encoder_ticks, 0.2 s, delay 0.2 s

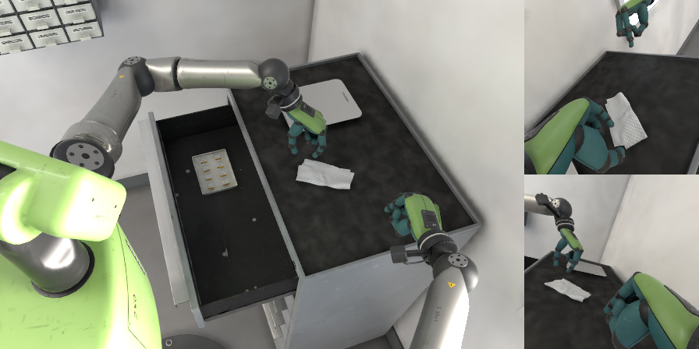R joints 89 18 -104 60 -10 39 114, 647 78 255, -12 58 -81, 40 77 50, 0, tips 21 44 80, 18 48 125, 6 43 74, -10 40 66, -22 38 60. L joints 58 67 -53 101 88 -64 3, 540 311 225, -12 -13 -98, -88 47 4, 23, tips 15 -20 124, 15 -73 125, 7 -44 74, -10 -41 65, -21 -39 59. Camera 230 -289 1049, 18 56 -81, 95 -30 0
3057,2258,863,2734,1939,2488,3343,0,21,44,80,18,48,125,6,43,74,-10,40,66,-22,38,60,2703,2812,1448,3198,3046,1318,2082,23,15,-20,124,15,-73,125,7,-44,74,-10,-41,65,-21,-39,59

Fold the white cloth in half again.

3020,2207,895,2778,1948,2478,3312,0,22,45,81,17,48,125,6,43,74,-10,40,66,-22,38,60,2697,2784,1432,3098,3097,1242,2028,23,15,-20,124,15,-73,125,7,-44,74,-10,-41,65,-21,-39,59
